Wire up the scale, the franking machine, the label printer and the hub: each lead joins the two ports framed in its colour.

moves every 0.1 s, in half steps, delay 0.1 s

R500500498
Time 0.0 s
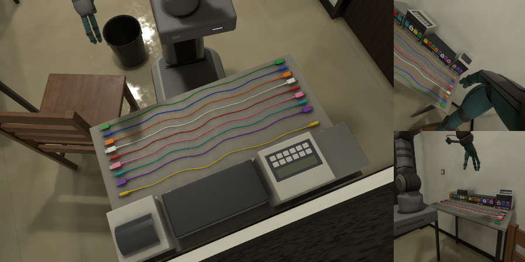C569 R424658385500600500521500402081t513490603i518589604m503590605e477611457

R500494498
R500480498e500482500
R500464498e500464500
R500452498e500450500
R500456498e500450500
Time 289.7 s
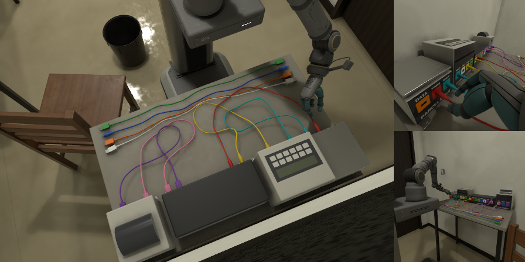C569 R583721347540574446421499439010t513524604i513555605m506536562e534631409

R491500547502458500500
R491502547502456500500
R491502547502456500500
R491502547500456500500
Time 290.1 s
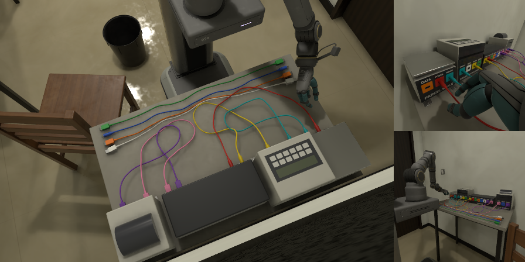C569 R582722356553575459440499420010t513524604i513555605m506536562e530624412

R491502545500456500500
R493504546500456500500
R493504546502456500500
R493504548502456500500
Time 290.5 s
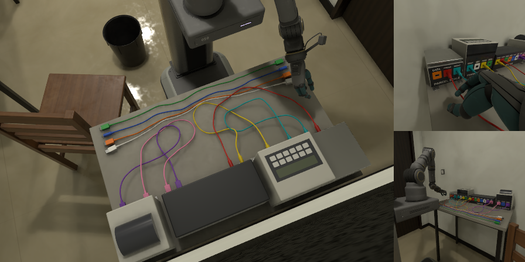C569 R581722365562575475463499407010t513524604i513555605m506536562e526620413

R493506546500456498500
R493510546500456498500
R495512546500456498500
R495516548500456500500
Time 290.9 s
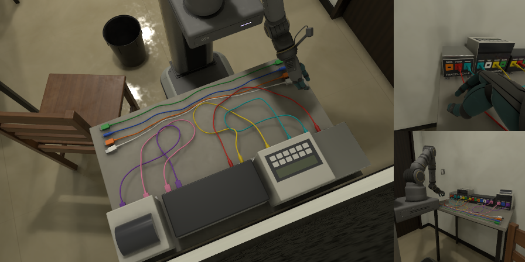C569 R580724373566574490486499401010t513524604i513555605m506536562e523619413

R495520548500456500500
R496524544502460500500
R496524540502464500500
R497520532502470500500
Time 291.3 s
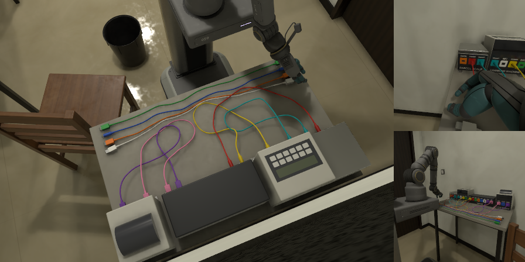C569 R579728383566575509514500401010t513524604i513555605m506536562e520620408

R497516524500476500500
R498508514500486498500
hold
hold
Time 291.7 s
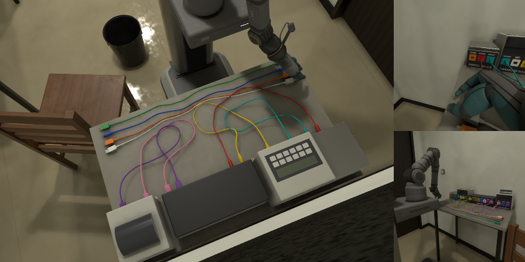C569 R579730386565574516524500403010t513524604i513555605m506536562e519622406

hold
B500499500
B499490500
B497475500
R494498497 B495461500
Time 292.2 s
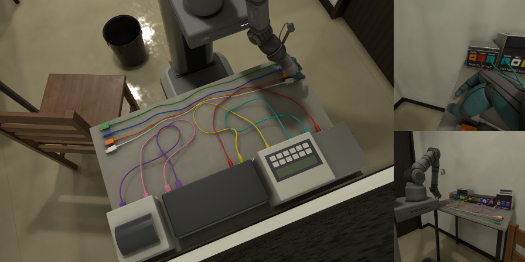C569 R577730386565575516524500403010t513524604i513555605m506536562e514622404

B494456500
B495462500
B497476500
hold
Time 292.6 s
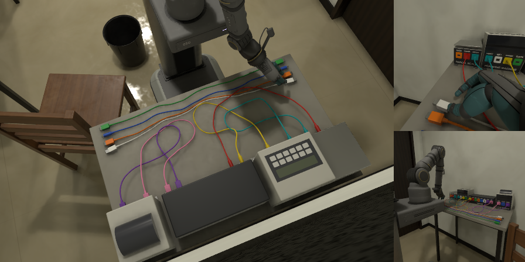C569 R560730381565574516524500403010t513524604i513555605m506536562e499622401

hold
hold
hold
hold
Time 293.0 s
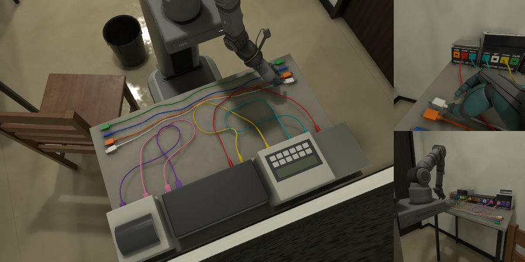C569 R560730382565574516524500403010t513524604i513555605m506536562e499622401

hold
hold
R512506500
R524514499500498500500
R538524499
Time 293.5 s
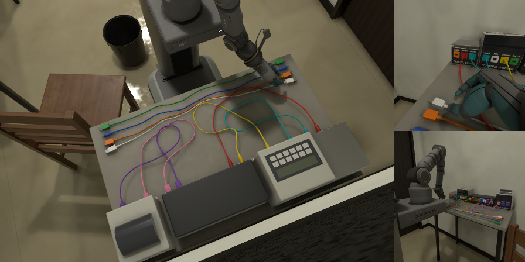C569 R560730381565574516524500403010t513524604i513555605m506536562e500622400

R542530500502498500500
R534534501500498500500
R520534499500498500500
R506528499
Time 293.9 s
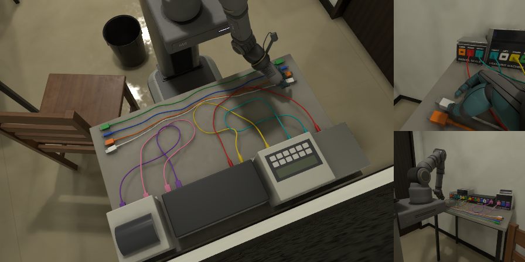C569 R568736382565574517526500403010t513524604i513555605m506536562e505629397

R500520498
hold
hold
hold
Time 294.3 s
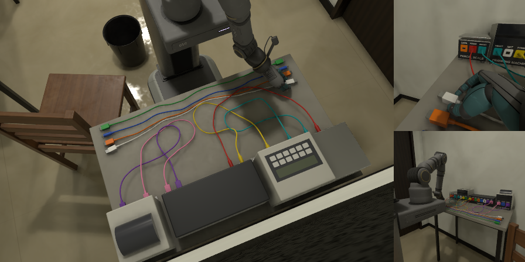C569 R568739382565574517526500403010t513523604i513555605m506536562e506632396

Rt499505500i500495500
hold
Rt499505500i500494500
Rt499502499i500497499
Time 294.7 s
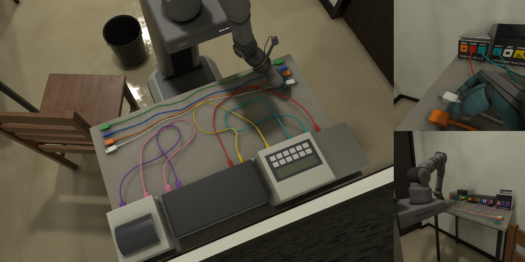C569 R568739381565574517526500403006t513526605i513553606m506536562e506632396

Rt500506498i501493498
Rt500510497i501490497m500500497
Rt500511496i501489496
Rt500511497i502489496
Rm500500497
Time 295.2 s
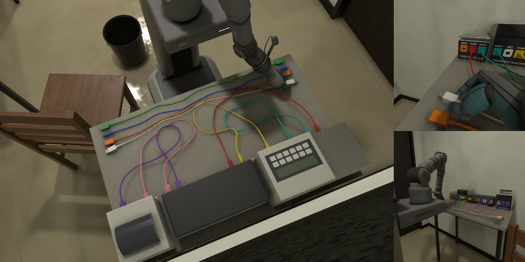C569 R568739381565574517526500403005t513527604i513552605m506537560e506632396

hold
hold
R498490498500504500500t501518494i503482493m500500497
R499476494500508500500t502527488i505473487
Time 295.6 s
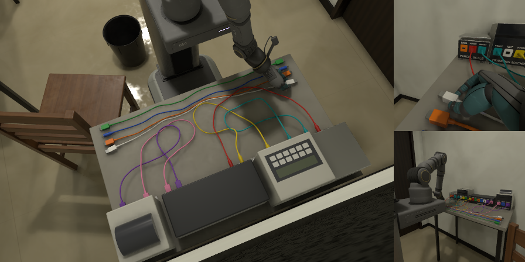C569 R568739381565574517526500403004t514527604i514552605m506537557e506632396

R497454490500516500500t503526488i504474487
R496438485500522500500t502518493i502481492m500501498
R493428479500532500500t502513496i502486495
R490428470500538500500
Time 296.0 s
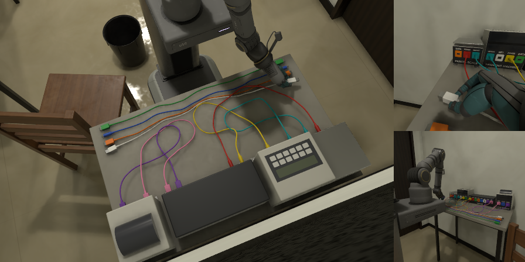C569 R568731379566574511516500401004t513528604i513551605m506537554e505626400

R485442462500542502500
R484460455500544502500t502517494i503483494
R481480453500544502500t502516495i503485495m500500499
R477494450500544500500t502514495i502486495
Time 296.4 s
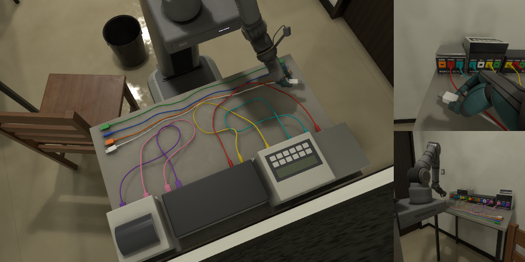C569 R566722372566575494490500400005t513527604i513551605m506538553e503618409

R475500448500544500500
R475502446500546500500
R477502448500546502500
R477502448500544502500
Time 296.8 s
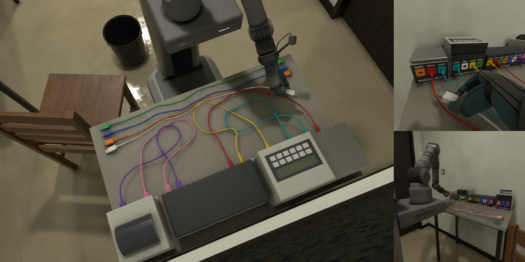C569 R562722362562575476464500407005t514527604i513551605m506538552e506619410

R475504448500544502500
R475502448500544500500
R477502448500544500500
R477502446500544500500
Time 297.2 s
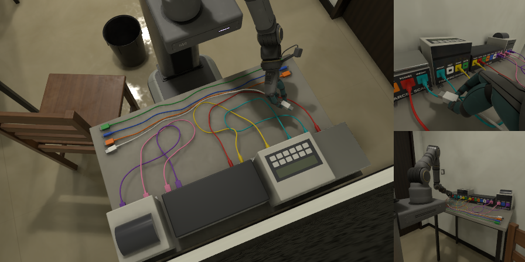C569 R557722352551575459437500422005t514527604i513551605m506538552e509622408

R477504446502544500500
R477504446502544500500
R480508443502544500500
R482514439500544502500
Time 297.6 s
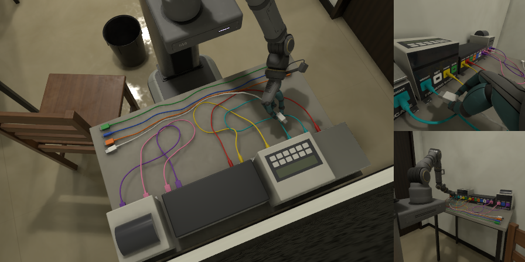C569 R553723342538576447419501442005t514527604i513551605m506538552e512627404

R489520438500540502500
R494522445500532500500
R496518455500522500500
R496514469500514500500t501517494i503483493
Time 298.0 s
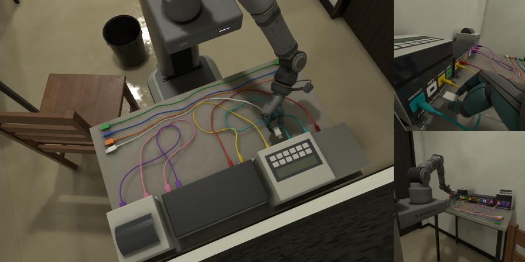C569 R551727332527576441409500459005t514527604i513551605m506538552e514635400

R497508481500508500500t501514496i503486495
Ri502486495
hold
hold
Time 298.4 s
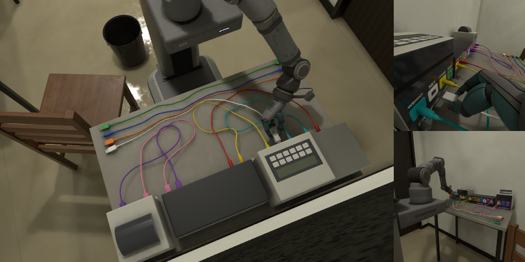C569 R550728329524576440407500464005t513527605i513551605m506538552e515639398

hold
hold
R500498500
R502496500
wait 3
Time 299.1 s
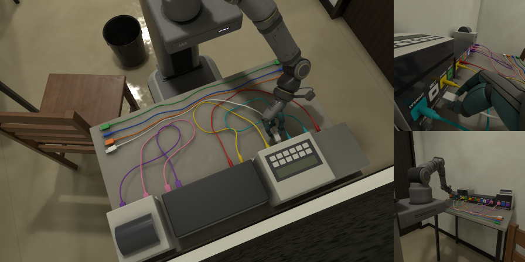C569 R551728329524576440407500463005t513527605i513551605m506538552e515639398

R499502490500500498500
R501502482
R501502480
R502500484500500498500
R502500488
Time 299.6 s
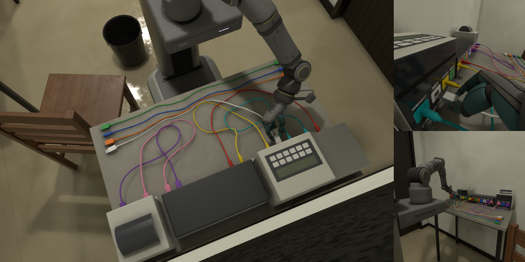C569 R551728327524576440407501464005t513527605i513551605m506538552e515640397

R503500490
R503500490500506500500
R505498493500510500500
Rt503516494i503485494
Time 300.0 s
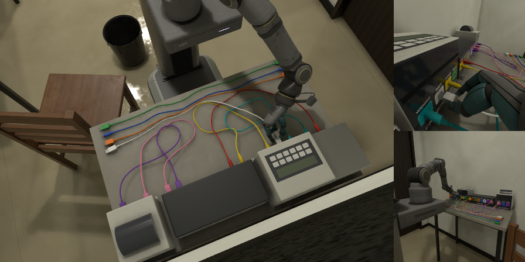C569 R552728325524576440407501464005t513527605i513551605m506538552e516642396

R503500494t503519493i503482493
R501500494500502500500t504522491i504479491
Rt504524490i504476489
Rt505526488i505474487
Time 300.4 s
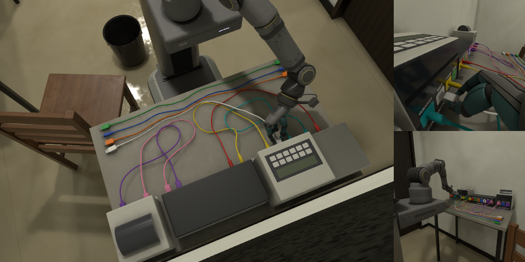C569 R552728325522576439405501468004t512528604i513551605m506538552e516644396

Rt506533483i507468482m500500501
R501500492t507537478i507463476
R504500488t508538477i509463475
R506500485498504500500
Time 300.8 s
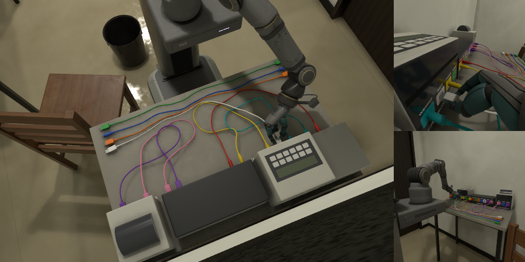C569 R552728325521576439405501468003t511529604i513551605m506538553e516644396

R509500481498510500500
R508500483500512500500
R509498479500512498500
R509500477500510498500
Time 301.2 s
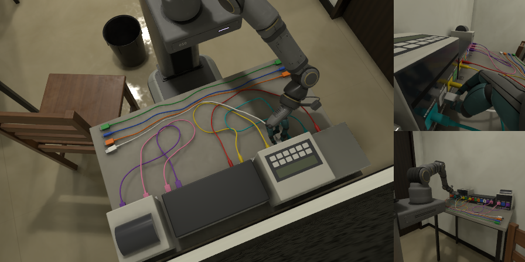C569 R553728323518576438404501474002t510530603i513552605m506538553e518648395

R510500475t509536478i509461474
R509502479498502500500
hold
hold
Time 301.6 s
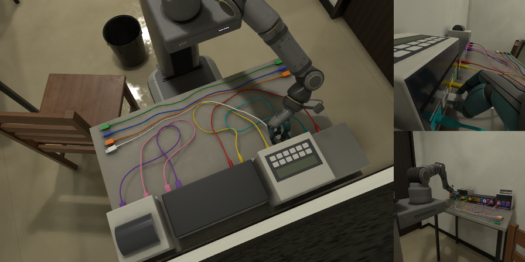C569 R554728322516576437403501478000t505533602i513554606m506538553e518650395

hold
R499500492498496500500t510526487i507467483
R494500497498494500500t503509497i502488497
R494500499t500499500i500501500
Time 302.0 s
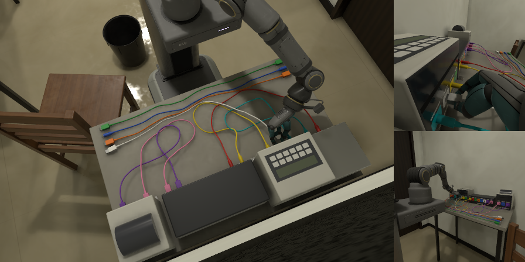C569 R554728322516576437403501477001t505532602i512554606m506538553e518649395

R496500497t500499500i500501500
Rt500499500i500502500
Rt500499500i500502500
Rt501498500i500503500
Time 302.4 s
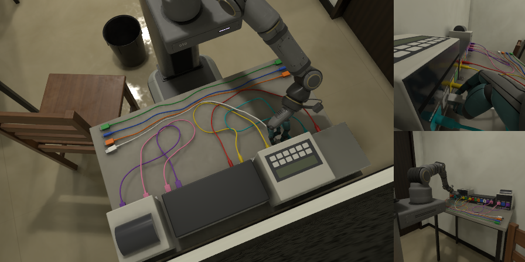C569 R554728322517576437403501475005t504530602i512557606m506538553e518648395

Ri500501500
Rt501498499
R498500502500498500500t500499500
R495502509498494500500t501498500m500500501
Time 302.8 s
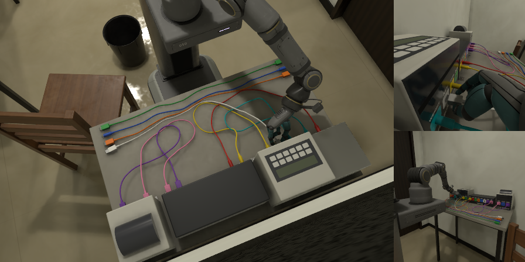C569 R553728322517576437403501475008t505528602i512558606m506538553e518648395

R489504519498488500500t504497502i500499500m500499504
R486504526496482501500t505496502i500498499m500499506
R484506528498482502500t505497502m499499506
R489504519498488500500t504498501m500499503
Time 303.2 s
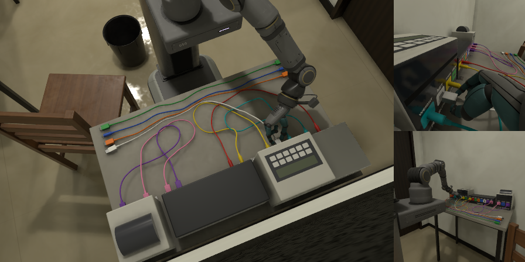C569 R552729326522574437406500467010t510524604i512557605m506536559e517643397

R495502509500494500500m500500502
Rm500500502
hold
hold
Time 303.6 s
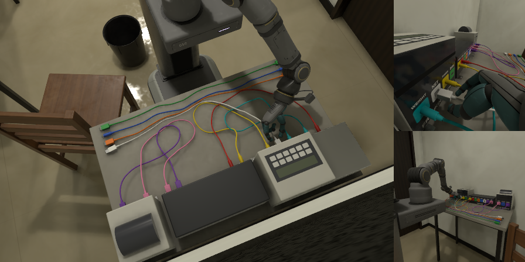C569 R551729327524574438407500464010t512523604i512556605m506536561e516641397

R496498499t501504500i501496500m500501501
R492498499
Ri500496500
Rt500503500i500496500
R500498498t500503500i500496500
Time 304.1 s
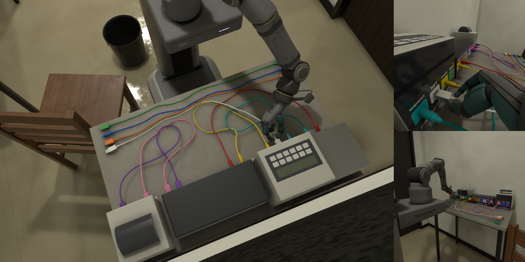C569 R551729327524574437407500464005t513527604i513552605m506537562e516641397

R504498499t500503500i500496500
R507498497500502500500t500503500i500496500
R507498493500504500500t500503500i501495500
R507498491500506500500t500503500i500501500
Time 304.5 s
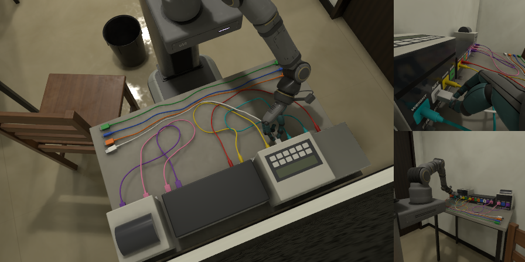C569 R551729327523574437406500465000t513530604i513548606m506537562e516641397

R508498489500506498500t500504500
R508500487500506498500t501504500i500501499
R508500485500506500500t501504500
R509498481498506500500t502501500i500497499
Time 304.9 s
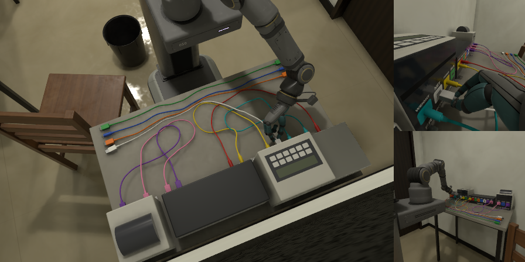C569 R552729326521575437405500469000t510535604i513552606m506537562e517644397

R509498479t503503499i501492498m500500499
R507500479t504506498i502487497m500500497
R505500479t504507497i502485496
Rm500500497
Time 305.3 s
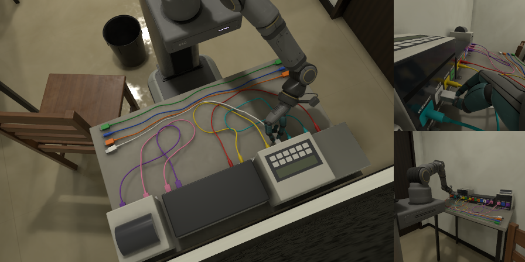C569 R552729326519575436404500471000t509537603i513552606m506537560e518646396

Rm500500497
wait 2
R511498479m500500497
R513496480
hold
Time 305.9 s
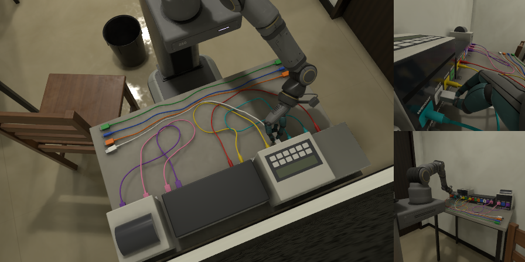C569 R552729326519575436404500471000t509537602i513552606m506537556e518646396

R513498478498498498500m500500498
hold
hold
hold
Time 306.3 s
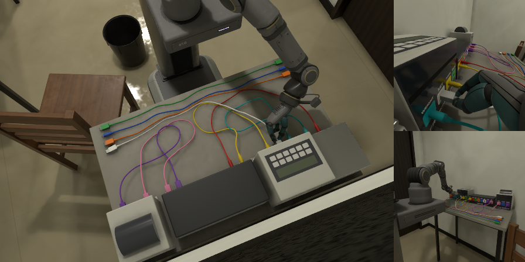C569 R553728325519575436404500472000t510537603i513552606m506537553e518646396

hold
hold
R501500494498494500500i502487496m500501500
R495498503498490500500t503500500i501492497m500500502
R493494509500488500500t503493501i501498499m500499506
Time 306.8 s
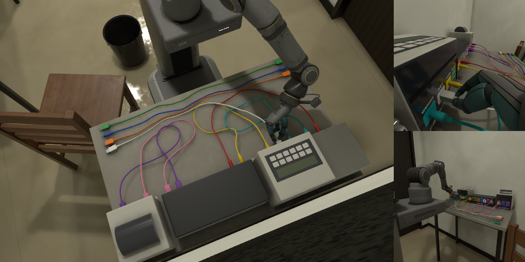C569 R553728325519574436404500471000t511536603i513551606m506538553e518645397

R488488512t502492502i500500499m499499508
R476480511502502500500t501488501i500505500
R456472508502516500500t500492500i499506500m500500504
R431468502502530500500t500495500i500504500
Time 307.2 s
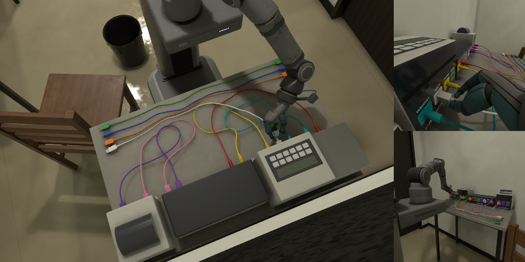C569 R551726327521575437405500468006t513526605i513553605m505536561e515640397

R407468501504538501500i500501500m500500501
R391476501506542501500
R381484499506542501500
R377490499506542501500
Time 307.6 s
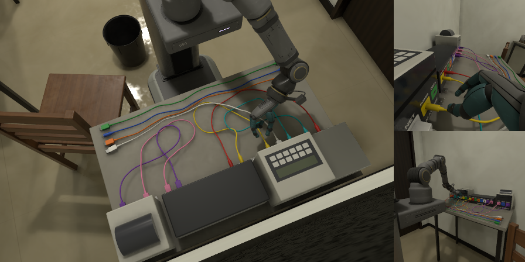C569 R534721328507576435400500490010t513523604i513555605m505536563e509634396

R375494498506542501500
R375496500506542501500
R375496500504540501500
R375496500504540499500
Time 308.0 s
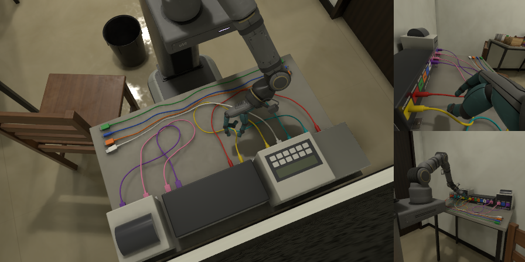C569 R512720328490578438401500516010t513523604i513555605m505536563e502631394

R375496498504540499500
R375496498504540499500
R375496498506540499500
R375496498504540499500
